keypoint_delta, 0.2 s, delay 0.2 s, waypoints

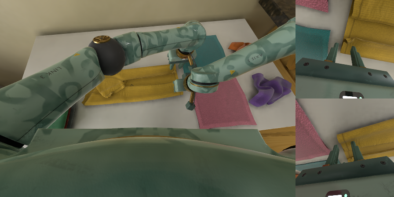R 158 478 243, -5 94 35, -99 0 -13, 36. L 146 477 364, -2 99 15, -99 0 -13, 36. Base. Head 0 69. Camera 1290, 0 93 36, 100 0 0

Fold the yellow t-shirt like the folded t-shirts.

R494502500497502498506501501 L492503502504499499495499500 B500500500 E499498
